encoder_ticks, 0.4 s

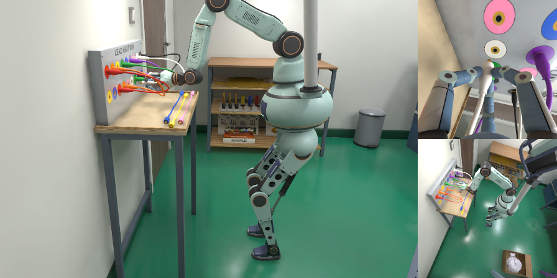R joints -6 48 114 27 -70 20, 640 -37 933, 93 -33 -18, 1 -46 89, 15, tips 0 -17 145, 12 8 145, -11 10 144. Torso joints 284. Base. Camera 273 1530 1245, 4 -93 -36, -100 -4 1
1982,2595,3341,2350,1253,2273,15,0,-17,145,12,8,145,-11,10,144,284,0,0,2048

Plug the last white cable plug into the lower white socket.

1984,2594,3313,2351,1281,2261,1,0,1,136,-7,-4,131,7,-4,131,284,0,0,2048
